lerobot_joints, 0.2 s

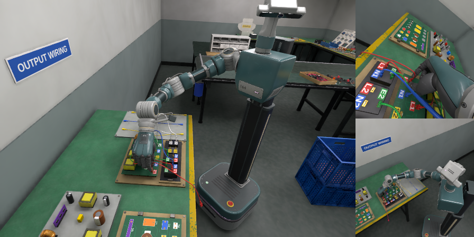R joints 62 23 -59 69 70 -59 -6, 673 -3 858, -5 13 -99, 74 67 5, 4, tips 15 33 125, 16 60 125, 6 43 74, -10 40 66, -21 39 59. Torso joints 653. Base. Camera 942 457 1425, -55 -64 -54, -78 62 5
{"j1.pos": 62.2, "j2.pos": 23.3, "j3.pos": -58.6, "j4.pos": 69.1, "j5.pos": 70.4, "j6.pos": -58.7, "j7.pos": -5.9, "grip.pos": 4, "thumb_x.pos": 14.8, "thumb_y.pos": 33.1, "thumb_z.pos": 124.7, "index_x.pos": 16.0, "index_y.pos": 60.1, "index_z.pos": 125.2, "middle_x.pos": 6.5, "middle_y.pos": 43.4, "middle_z.pos": 73.8, "ring_x.pos": -9.7, "ring_y.pos": 40.1, "ring_z.pos": 65.7, "little_x.pos": -21.3, "little_y.pos": 38.9, "little_z.pos": 59.2, "t1.pos": 653.4, "forward.pos": 0.0, "left.pos": 0.0, "turn_left.pos": 0.0}

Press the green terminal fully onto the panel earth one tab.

{"j1.pos": 62.8, "j2.pos": 23.4, "j3.pos": -58.4, "j4.pos": 69.7, "j5.pos": 70.4, "j6.pos": -59.5, "j7.pos": -5.2, "grip.pos": 2, "thumb_x.pos": 14.8, "thumb_y.pos": 35.1, "thumb_z.pos": 124.7, "index_x.pos": 15.8, "index_y.pos": 60.5, "index_z.pos": 125.3, "middle_x.pos": 6.4, "middle_y.pos": 43.4, "middle_z.pos": 73.2, "ring_x.pos": -9.7, "ring_y.pos": 40.0, "ring_z.pos": 65.4, "little_x.pos": -21.1, "little_y.pos": 38.9, "little_z.pos": 59.2, "t1.pos": 653.5, "forward.pos": 0.0, "left.pos": 0.1, "turn_left.pos": 0.0}
